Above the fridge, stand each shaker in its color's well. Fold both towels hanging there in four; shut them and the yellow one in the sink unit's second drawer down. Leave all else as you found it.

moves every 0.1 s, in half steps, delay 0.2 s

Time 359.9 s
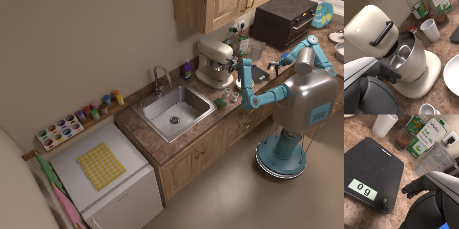C549 R697854670500600500461500592096t515488623i521606624m504606625e765800691 L603817620500600500539500408096t515512623i521394624m504394625e612806535

hold
R500490500
R500476500
R500458500
R500442500
R500434500
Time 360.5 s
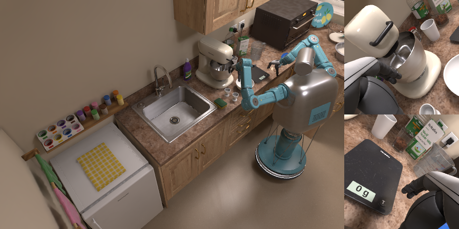C549 R697851670500600500461500592096t515488623i521606624m504606625e765799690 L603817620500600500539500408096t515512623i521394624m504394625e612806535

R500432500e518448476
R500438500e519448474
R500452500e512466482
R500472500
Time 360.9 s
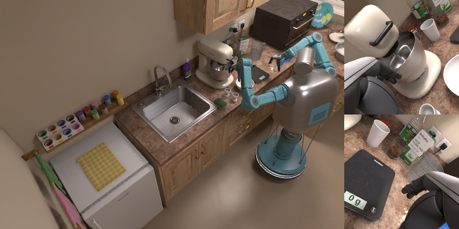C549 R697837670500600500461500592096t515488623i521606624m504606625e768791687 L603817620500600500539500408096t515512623i521394624m504394625e612806536

hold
hold
hold
B500501500
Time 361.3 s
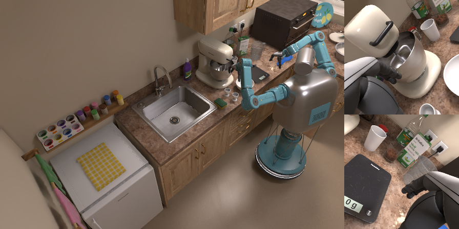C549 R697832670500600500461500592096t515488623i521606624m504606625e770786685 L603817620500600500539500408096t515512623i521394624m504394625e612806535

B499504500
B497508499
B496512498
B495516498
B494520498
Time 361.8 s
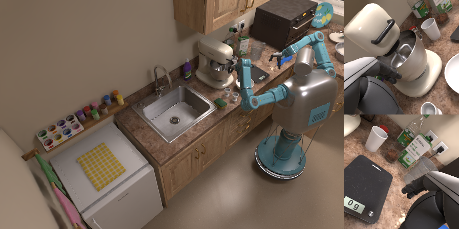C549 R695832668500600500461500592096t515488623i521606624m504606625e768786683 L601817619500600500539500408096t515512623i521394624m504394625e611806534

B493523498
B492527497
B491531497
B490534497
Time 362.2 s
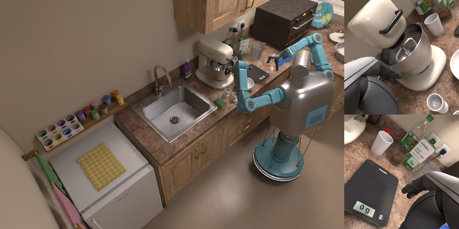C549 R688832662500600500462500592096t515488623i521606624m504606625e762786677 L594817613500600500538500407096t515512623i521394624m504394625e603806530

B489537496
B488541495
B487544495
B486547495
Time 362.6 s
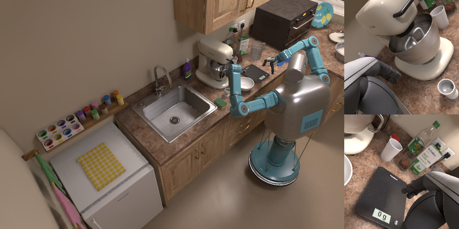C549 R677832652500600500463500593096t515488623i521606624m504606625e751786667 L581817604500600500537500407096t515512623i521394624m504394625e591806521

B485550495
B484552495
B484555494
B483557494
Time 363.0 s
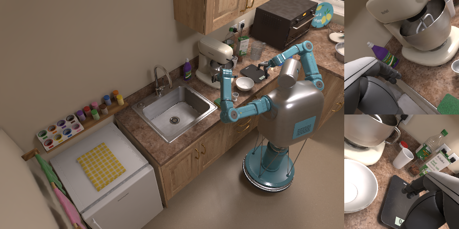C549 R660832639500600500465500593096t515488623i521606624m504606625e736786653 L564817593500600500535500406096t515512623i521394624m504394625e573806510

B482559494
B482562493
B481564493
B481565493
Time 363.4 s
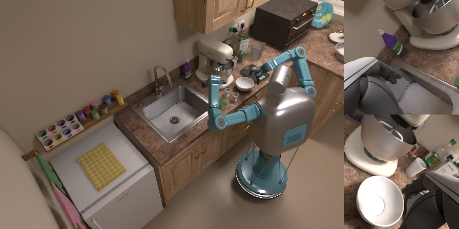C549 R640832623500600500466500594096t515488623i521606624m504606625e716786636 L543817579500600500534500406096t515512623i521394624m504394625e551806496

B480566493
B480567493
B480568493
B480569493
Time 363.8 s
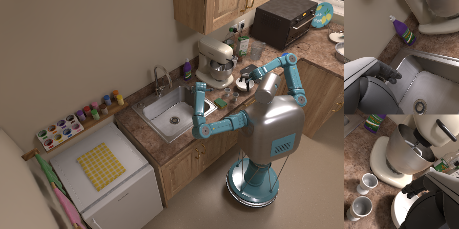C549 R618832606500600500468500595096t515488623i521606624m504606625e694786617 L520817563500600500531500405096t515512623i521394624m504394625e525806481

B479570493
B479570492
B479570492
B479570493
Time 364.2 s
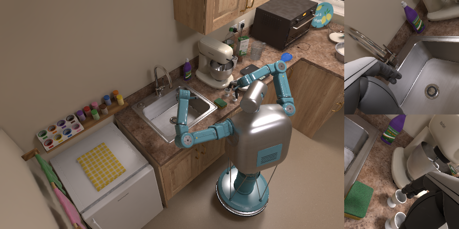C549 R593832588500600500471500596096t515488623i521606624m504606625e670786598 L494817548500600500529500404096t515512623i521394624m504394625e498806465

B480570493
B480570493
B480569493
B480567493
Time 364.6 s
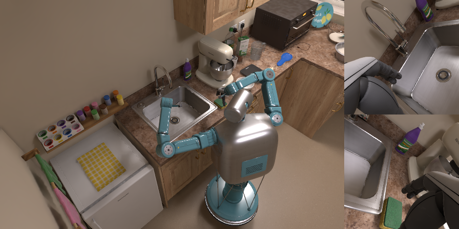C549 R567832570500600500473500596096t515488623i521606624m504606625e644786579 L468817533500600500527500404096t515512623i521394624m504394625e470806450

B480566493
B481565493
B481563493
B482561493
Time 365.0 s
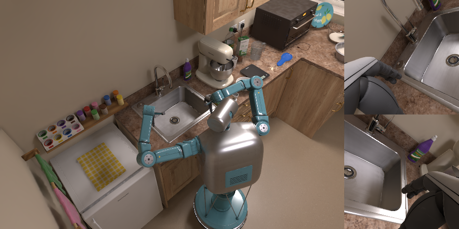C549 R543832554500600500475500597096t515488623i521606624m504606625e620786561 L442817519500600500525500403096t515512623i521394624m504394625e442806436

B482560493
B483558494
B484555495
B485552495
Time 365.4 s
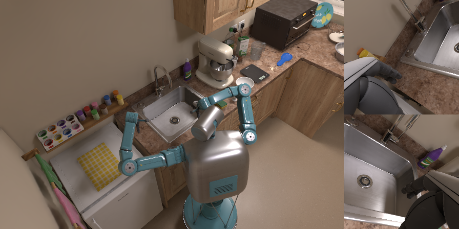C549 R520832540500600500477500597096t515488623i521606624m504606625e597786545 L419817507500600500523500403096t515512623i521394624m504394625e417806424

B485549494
B486547495
B487544495
B488541496
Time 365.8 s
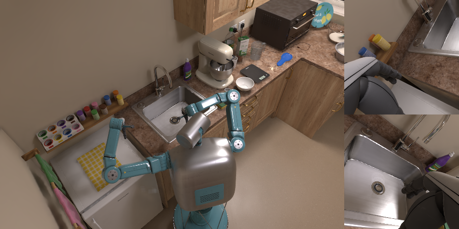C549 R501832529500600500479500598096t515488623i521606624m504606625e577786532 L399817497500600500521500402096t515512623i521394624m504394625e395806414

B488537496
B489534496
B491531497
B492527497
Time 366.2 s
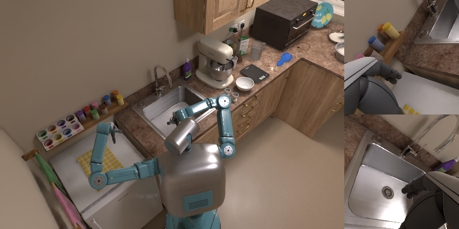C549 R486832520500600500480500598096t515488623i521606624m504606625e561786521 L383817490500600500520500402096t515512623i521394624m504394625e378806406

B493523498
B494519498
B496516498
B497512499
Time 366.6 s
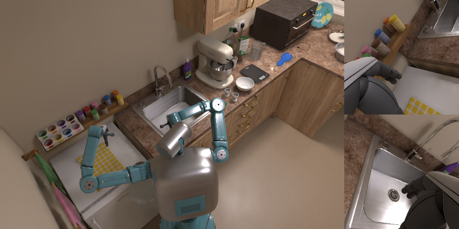C549 R476832514500600500481500598096t515488623i521606624m504606625e551786515 L373817485500600500519500402096t515512623i521394624m504394625e366806401

B497508499
B498504499
hold
hold
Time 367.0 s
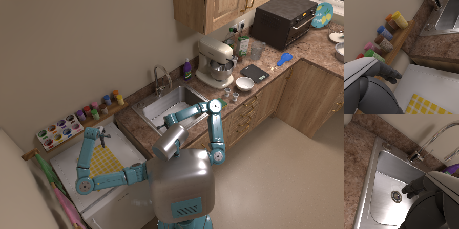C549 R472832512500600500481500598096t515488623i521606624m504606625e546786512 L369817483500600500519500402096t515512623i521394624m504394625e361806399

hold
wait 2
L499500502500498500500
L498500506501492498500
L497500512504486498500
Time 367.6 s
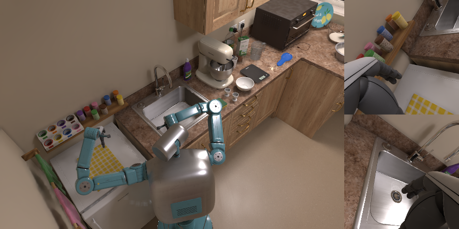C549 R472832512500600500481500598096t515488623i521606624m504606625e546786512 L369817483500600500519500402096t515512623i521394624m504394625e361806399

L495500518507478497500e500492507
L494498527508472495500e500488512
L493498533510466495500e500486514
L493496541516462494500e502482516
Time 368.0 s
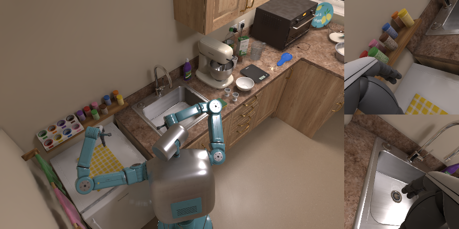C549 R472832512500600500481500598096t515488623i521606624m504606625e546786512 L369817486501600503528502404096t515512623i521394624m504394625e361805399

L494494546519458493500e501480517
L496494550523458491500e499480523
L499494557528458490500e498484525
L503490562534460488500e500482526
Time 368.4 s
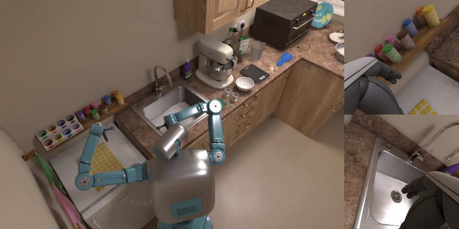C549 R472832512500600500481500598096t515488623i521606624m504606625e546786512 L367816494504599513554509416096t515512623i521394624m504394625e361801403

L508488565536462485500e499482531
L516488567540466483500e499484535
L521490566542472479500e498488537
L527490565541478477500e498488537
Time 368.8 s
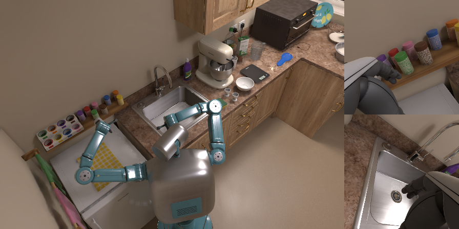C549 R472832512500600500481500598096t515488623i521606624m504606625e546786512 L368814508506593536577519439096t515512623i521394624m504394625e361796409

L534490562541484474500e498490537
L539492558539488473500e498494537
L540494552536492473500e498498537
L541496543535494472500e497502534
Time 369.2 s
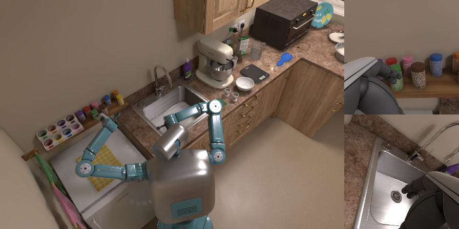C549 R472832512500600500481500598096t515488623i521606624m504606625e546786512 L374811523511577563589520459096t515512623i521394624m504394625e361793417

L540496538529498474500e498502529
L539498532523500475500e497502527
L533500526520502477500
L527500517515502481500
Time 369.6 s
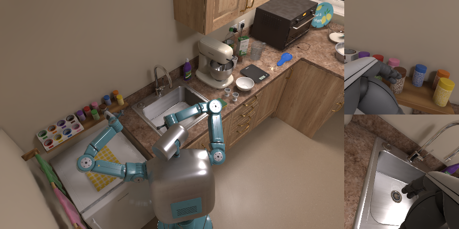C549 R472832512500600500481500598096t515488623i521606624m504606625e546786512 L383809534522556580594510467096t515512623i521394624m504394625e361792424

L518500512510502488500
L512500508507500493500
L505502503502500497500
hold
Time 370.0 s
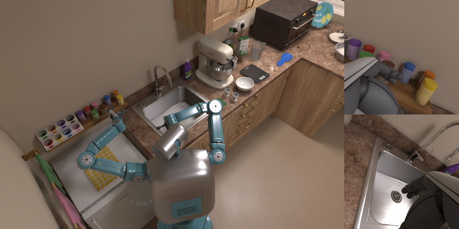C549 R472832512500600500481500598096t515488623i521606624m504606625e546786512 L390809538529544585594501467096t515512623i521394624m504394625e361792428

L498500499
hold
Lt500498501i500502501m500502500
L497500508499498502500t500493501i500507501m500508500
L495500518497494501500t500489501i500511501m500512500
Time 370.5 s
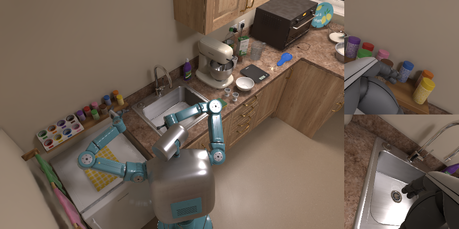C549 R472832512500600500481500598096t515488623i521606624m504606625e546786512 L390809539530542586594500467096t515512623i521394624m504394625e361792429

L492498531494488501500t500488500i500513500m500512500
L488498540493484500500t500491500i500508500m500506500
L490498546492484502500t500491501i500505501m500503500
L490498546492484502500t500497500i500501500
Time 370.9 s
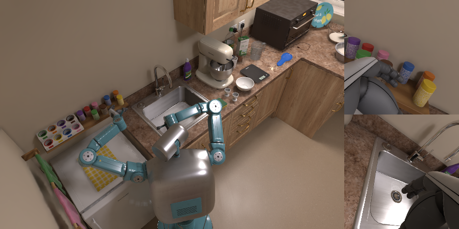C549 R472832512500600500481500598096t515488623i521606624m504606625e546786512 L389809542526544586596500471080t515501624i521407626m504405625e364788432

L488498545492484502500t500497500e530478553
L488498545492484502500t500486500i500508500m500505500e522494557
L489498543494484501500t499500500i500500499m500502500e519500555
L491500537494486501500t500499500i500502500m500502500e516504549
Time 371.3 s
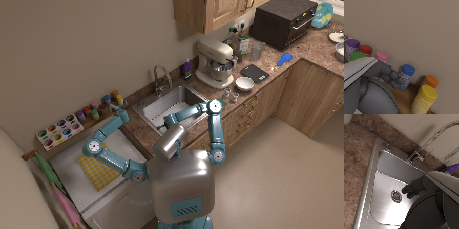C549 R472832512500600500481500598096t515488623i521606624m504606625e546786512 L386808552515550585599499483070t516494625i521411626m504408625e371781443

L494500527494490501500t500507500i500498500m500502500e509508537
L495500518497494501500e505508525
Lm500501500e502504511
hold
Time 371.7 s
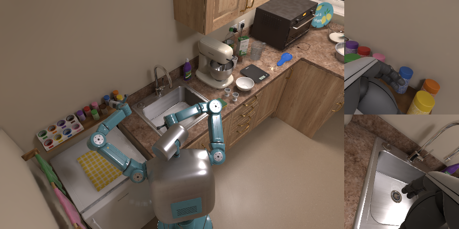C549 R472832512500600500481500598096t515488623i521606624m504606625e546786512 L384808560506554584600500493064t515491625i521413626m504411625e374782453

L500498500
hold
hold
L501504506e499506509
L500508512e497512515
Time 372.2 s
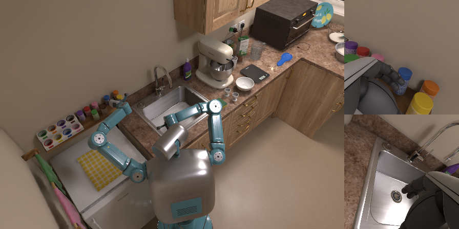C549 R472832512500600500481500598096t515488623i521606624m504606625e546786512 L384808561505554584600500494066t515494625i521413626m504413625e375782455

L499514521e496520521
L500518526499498502500e498526529
L500520529e498528532
L500520529e499526531
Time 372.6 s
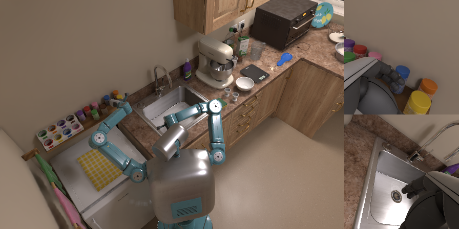C549 R472832512500600500481500598096t515488623i521606624m504606625e546786512 L384810564505554584600500494066t515494625i521413626m504413625e374785457

L500516526e500524526
L499514523e501518520
L501512517e500516514
L501506510e498514511
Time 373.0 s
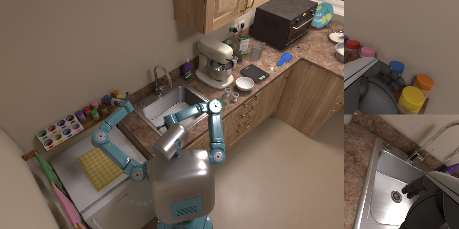C549 R472832512500600500481500598096t515488623i521606624m504606625e546786512 L384814570504555584600500495066t515494625i521413626m504413625e374790464

L500502504
hold
hold
hold
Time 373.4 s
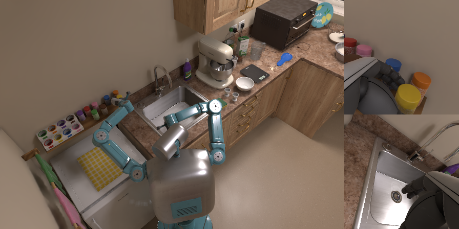C549 R472832512500600500481500598096t515488623i521606624m504606625e546786512 L384815572504555584600501495066t515494625i521413626m504413625e374793466

L500500500t500498500i500504500m500505500
hold
Li500504500m500505500
Lt500498500i500504500m500505500
Li500505500m500505500
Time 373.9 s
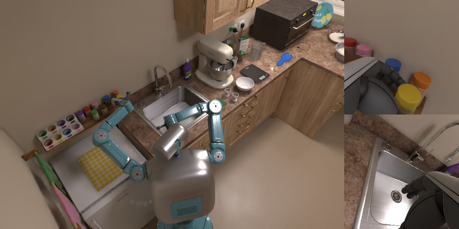C549 R472832512500600500481500598096t515488623i521606624m504606625e546786512 L384816572504555584600500495061t515492625i521416626m504417625e374793466

Lt500497500i500505500m500505500
Li500505500m500505500
Lt500497500i500505500m500505500
Lt500497500i500506500m500505500
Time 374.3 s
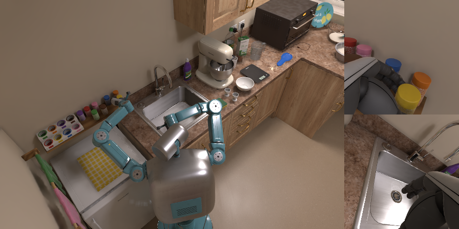C549 R472832512500600500481500598096t515488623i521606624m504606625e546786512 L384816572504555584600500495053t515490625i521422626m504423625e374793466

Lt500496500i500506500m500505500
Lt500496500i500506500m500505500
Lt500495500i500506500m500505500
Lt500495500i500506500m500505500
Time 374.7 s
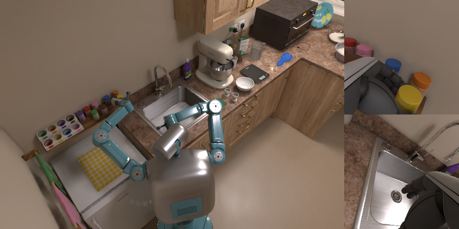C549 R472832512500600500481500598096t515488623i521606624m504606625e546786512 L384816572504555584600500495043t515486625i521429626m504429625e374793466

Lt500499500i500501500m500505500
Lt500495499i500503499m500501499
Lt500489498i500506498m500501499
Lt501484497i500509497m500503498
hold
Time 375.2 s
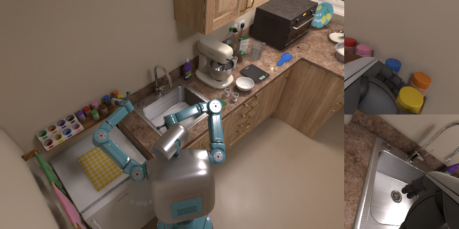C549 R472832512500600500481500598096t515488623i521606624m504606625e546786512 L384816572504555584600500495037t515485625i521433626m504433626e374793466

Lt501485498i499510498m500506499
hold
hold
hold
